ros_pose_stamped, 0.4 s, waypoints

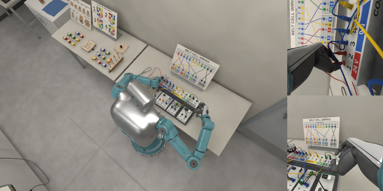R 376 -323 1061, 7 71 -70, 100 -9 0, 9, tips 17 30 106, 18 64 108, 7 44 75. L 500 134 907, 29 50 -82, -91 42 -6, 1, tips 15 -35 125, 16 -57 126, 6 -45 64. Base. Camera -136 -397 2387, 23 34 -91, 62 -77 -13
right_pose: {position: {x: 0.3759, y: -0.3230, z: 1.0614}, orientation: {x: -0.682, y: -0.622, z: -0.284, w: 0.260}}
right_gripper: {position: 0.0087}
right_thumb: {thumb_x: 0.0174, thumb_y: 0.0299, thumb_z: 0.1063}
right_index: {index_x: 0.0177, index_y: 0.0637, index_z: 0.1077}
right_middle: {middle_x: 0.0066, middle_y: 0.0435, middle_z: 0.0745}
left_pose: {position: {x: 0.4997, y: 0.1336, z: 0.9073}, orientation: {x: -0.521, y: 0.798, z: 0.136, w: 0.270}}
left_gripper: {position: 0.0011}
left_thumb: {thumb_x: 0.0148, thumb_y: -0.0349, thumb_z: 0.1246}
left_index: {index_x: 0.0158, index_y: -0.0572, index_z: 0.1261}
left_middle: {middle_x: 0.0064, middle_y: -0.0449, middle_z: 0.0638}
base: {forward: 0.0000, left: 0.0000, turn_left: 0.000}

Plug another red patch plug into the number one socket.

right_pose: {position: {x: 0.3762, y: -0.3230, z: 1.0616}, orientation: {x: -0.682, y: -0.622, z: -0.285, w: 0.260}}
right_gripper: {position: 0.0086}
right_thumb: {thumb_x: 0.0174, thumb_y: 0.0298, thumb_z: 0.1064}
right_middle: {middle_x: 0.0066, middle_y: 0.0436, middle_z: 0.0747}
left_pose: {position: {x: 0.4987, y: 0.1342, z: 0.9008}, orientation: {x: -0.521, y: 0.798, z: 0.138, w: 0.269}}
left_gripper: {position: 0.0002}
left_thumb: {thumb_x: 0.0162, thumb_y: -0.0504, thumb_z: 0.1197}
left_index: {index_x: 0.0188, index_y: -0.0413, index_z: 0.1202}
left_middle: {middle_x: 0.0064, middle_y: -0.0450, middle_z: 0.0628}
